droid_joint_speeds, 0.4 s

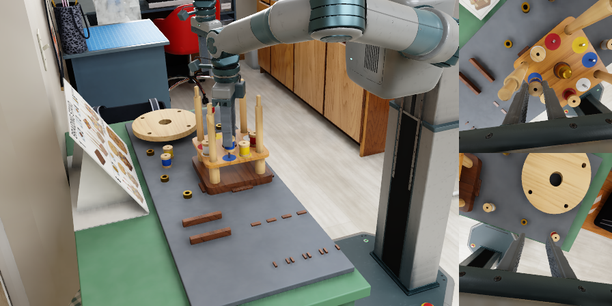R joints 105 58 -96 119 -80 92 48, 517 -313 214, 0 0 -100, 21 -98 0, 45. L joints 113 24 -118 104 -73 68 41, 583 95 161, 1 0 -100, -51 -86 0, 29. Torso joints 735. Base. Camera 917 1204 749, -25 -84 -48, -95 31 -5

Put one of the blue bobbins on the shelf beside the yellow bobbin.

[0.00, 0.00, 0.00, 0.00, 0.00, 0.00, 0.00, 0.65, -0.03, -0.01, -0.01, -0.02, -0.02, -0.02, 0.00, 0.82, 0.000, 0.000, 0.000, 0.000]
